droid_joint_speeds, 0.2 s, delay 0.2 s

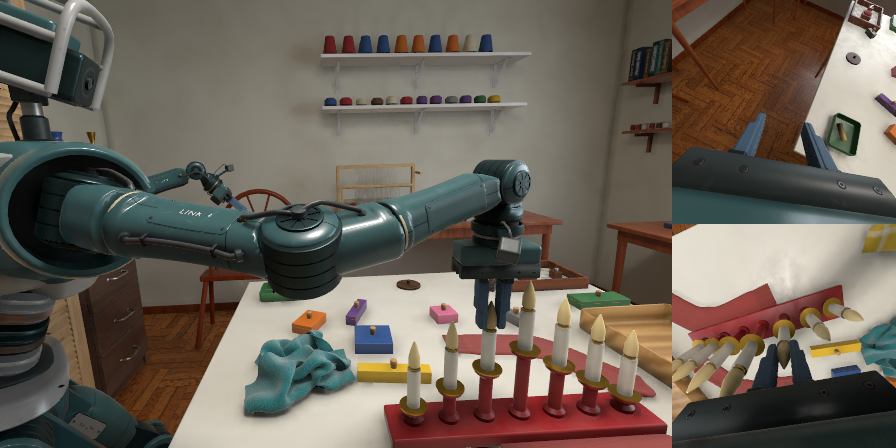R joints 73 62 -53 53 -109 102 -60, 487 -584 951, 0 0 -100, -72 70 0, 17. L joints 60 66 -47 93 -99 61 -4, 589 365 1011, 65 -28 -71, -41 -91 -2, 50. Torso joints 363. Base. Camera -14 -789 1206, 66 72 -20, 73 -68 -3

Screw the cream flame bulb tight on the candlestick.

[-0.03, -0.06, 0.11, -0.06, -0.10, 0.03, 2.02, 0.87, 0.00, -0.01, 0.00, -0.01, 0.00, 0.00, 0.00, 0.54, 0.000, 0.000, 0.000, 0.00]
